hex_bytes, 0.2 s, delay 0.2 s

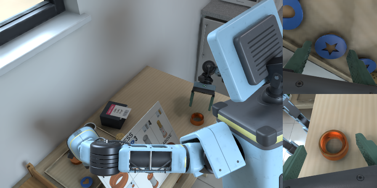R 253 1051 1028, -28 64 -71, -93 -1 36, 88. L -238 1097 712, 24 97 -1, 12 -2 99, 63. Base. Camera 1130, -3 68 74, 100 5 0

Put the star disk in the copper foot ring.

7A17CF7F577687985E32B7EA8007B18088087F09CF800800800
